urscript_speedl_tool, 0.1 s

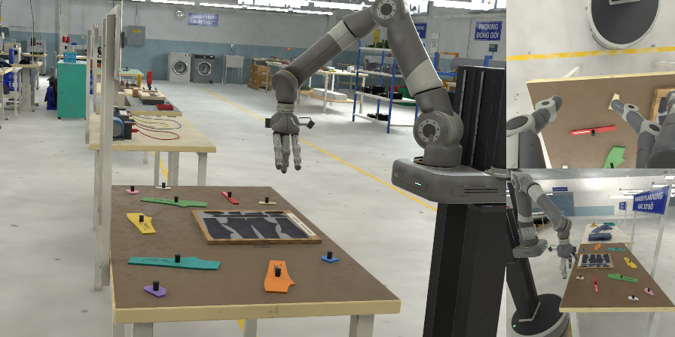R 121 404 2255, 0 100 -3, 12 -3 -99, 87, tips 0 -63 176, 30 124 156, 0 47 178, -30 124 156. Base. Camera 524, 1 19 98, 100 -6 0

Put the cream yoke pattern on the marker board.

speedl(in_tool([-0.036, 0.051, 0.002, 0.02, 0.00, 0.20]), a=5)
rq_move(141)
set_thumb([0.000, 0.028, -0.001])
set_index([0.000, 0.000, 0.000])
set_middle([0.000, -0.035, 0.000])
set_ring([0.000, 0.000, 0.000])
set_base([0.000, 0.000, 0.00])
